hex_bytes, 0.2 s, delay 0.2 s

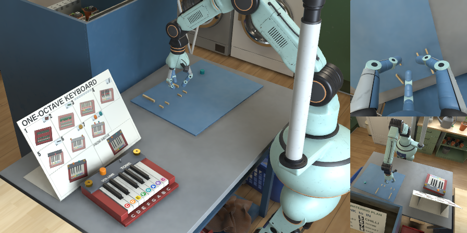R 20 1021 1649, 0 100 -1, -99 0 14, 35, tips 0 -26 147, 22 13 147, -22 12 146. Base. Camera 1140, 1 59 81, 100 -1 0

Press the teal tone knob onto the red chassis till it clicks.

58174B7FB80B7FD829C15800800800800800800800800800800800800
